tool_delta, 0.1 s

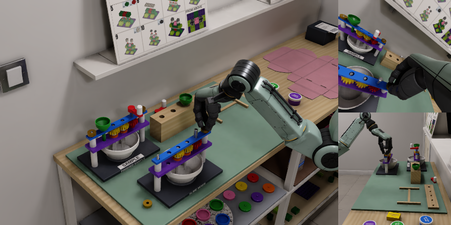R 137 820 1119, 0 100 0, -49 0 87, 6, tips 19 43 149, 31 69 150, 8 68 150, -13 48 80. Base. Camera 1000, 1 57 82, 100 -3 0

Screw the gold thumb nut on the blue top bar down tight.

R500499500500500479501t500500500i500500500m500503502r500500500
